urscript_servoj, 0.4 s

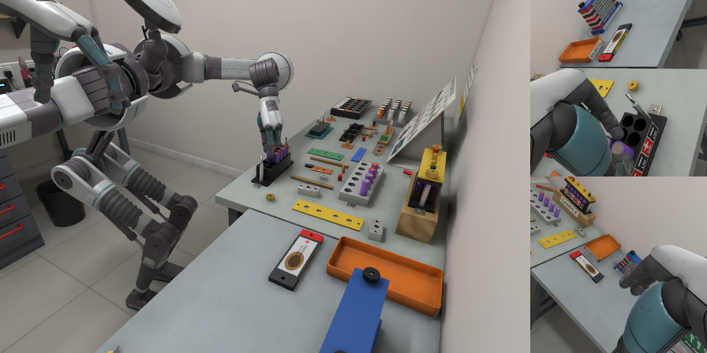R joints 147 112 -54 126 -72 102 -162, 341 -542 1161, 1 0 -100, 100 1 1, 119, tips 21 -14 152, 30 130 154, 6 130 155. L joints 120 37 -79 129 70 -68 33, 574 -72 884, 1 1 -100, -50 86 0, 11, tips 22 -36 153, 24 -79 155, 9 -56 79. Torso joints 270. Base. Camera 733 -971 1296, -16 86 -49, 98 20 2
servoj([2.5649, 1.9462, -0.9419, 2.1992, -1.2650, 1.7832, -2.8272]) # right
rq_move(0) # right
set_thumb([0.021, -0.014, 0.152]) # right
set_index([0.030, 0.130, 0.154]) # right
set_middle([0.006, 0.130, 0.155]) # right
servoj([2.0995, 0.6513, -1.3796, 2.2436, 1.2245, -1.1791, 0.5824]) # left
rq_move(231) # left
set_thumb([0.022, -0.036, 0.153]) # left
set_index([0.024, -0.079, 0.155]) # left
set_middle([0.009, -0.056, 0.079]) # left
set_torso([0.270])
set_base([0.000, 0.000, 0.0000])

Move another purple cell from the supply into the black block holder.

servoj([2.1052, 0.6521, -1.3742, 2.2422, 1.2344, -1.1827, 0.5798]) # left
rq_move(228) # left
set_thumb([0.022, -0.035, 0.154]) # left
set_index([0.024, -0.082, 0.155]) # left
set_middle([0.009, -0.054, 0.088]) # left
set_base([0.000, 0.000, 0.0001])
